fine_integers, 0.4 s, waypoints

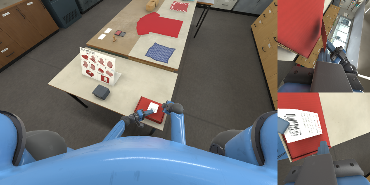R 415 -210 925, 43 12 -89, 84 -42 35, 0. L 368 -103 937, 39 -90 -19, 24 -10 97, 0. Base. Head 0 60. Camera 97 -1 1719, 50 0 -87, 0 -100 0
41509,-21004,92544,24537,16032,6640,0,36826,-10328,93661,16894,5074,1624,33,0,0,0,-12,10487

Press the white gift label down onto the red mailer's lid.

43148,-15017,91661,24588,16137,6679,0,36297,-9951,90797,16975,5161,1716,12,2,-30,3,-45,10483
